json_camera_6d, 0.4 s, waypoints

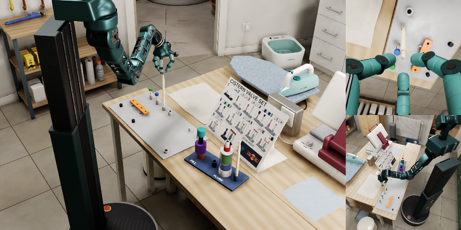R -52 -236 2348, 2 81 58, -92 24 -30, 26, tips 0 -21 152, 18 10 152, -19 11 152. Base. Camera 1431, -1 -81 -58
{"arm": {"position": [-0.052, -0.236, 2.348], "rotation": [0.385, 0.531, -0.755, -0.923, 0.236, -0.305], "gripper": 0.026, "thumb": [0.000, -0.021, 0.152], "index": [0.018, 0.010, 0.152], "middle": [-0.019, 0.011, 0.152]}, "base": [0.000, 0.000, 0.000]}

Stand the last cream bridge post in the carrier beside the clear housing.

{"arm": {"position": [-0.051, -0.198, 2.376], "rotation": [0.393, 0.532, -0.750, -0.919, 0.234, -0.316], "gripper": 0.014, "thumb": [0.000, -0.015, 0.150], "index": [0.009, 0.005, 0.149], "middle": [-0.010, 0.006, 0.149]}, "base": [0.000, 0.000, 0.000]}
